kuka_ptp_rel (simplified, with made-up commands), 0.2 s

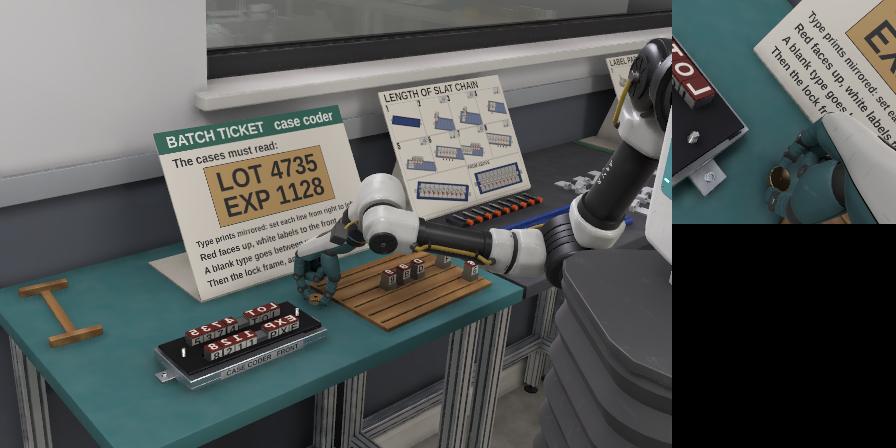R joints 3 24 99 4 -70 36, 454 -410 15, 0 0 -100, 86 -51 0, 9, tips 15 30 124, 15 65 125, 6 44 72, -10 40 63, -21 39 57. Torso joints 447. Base. Camera 462 760 637, -3 -92 -38, -100 1 5

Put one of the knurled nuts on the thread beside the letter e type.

PTP_REL {A1 0.60, A2 1.32, A3 3.89, A4 1.23, A5 -4.41, A6 0.35}
GRIP(0.0)
SET_thumb({thumb_x 0.0, thumb_y 1.4, thumb_z -0.1})
SET_middle({middle_x 0.1, middle_y 0.1, middle_z -2.4})
SET_ring({ring_x 0.1, ring_y 0.0, ring_z -2.5})
SET_little({little_x 0.5, little_y 1.0, little_z -2.4})
